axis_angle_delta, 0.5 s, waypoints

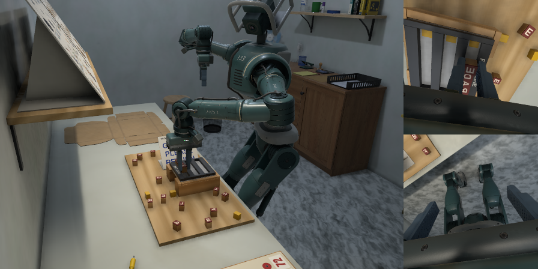R 272 -50 290, 0 0 -100, 0 -100 0, 110. L 370 411 98, 0 0 -100, 95 30 0, 19. Base. Camera 386 1398 628, -7 -92 -39, -100 7 1

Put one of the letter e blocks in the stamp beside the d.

right position: 0.0 0.0 0.0
left position: 0.1 -0.2 -0.9; rotation: 0.34 -0.18 0.92 0.2; gripper: 0.9
